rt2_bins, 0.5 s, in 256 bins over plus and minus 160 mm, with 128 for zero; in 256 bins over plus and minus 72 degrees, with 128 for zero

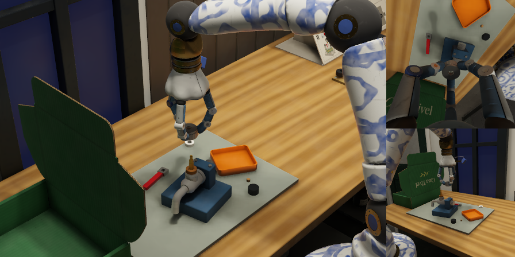R 535 -56 188, -1 0 -100, -96 27 1, 30, tips 0 -21 146, 20 12 146, -21 13 146. Base. Camera -108 898 957, 46 -69 -56, -84 -55 -1

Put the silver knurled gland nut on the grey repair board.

0 175 68 80 127 127 41 227 128 128 128 128 128 128 128 128 128 128 128 128
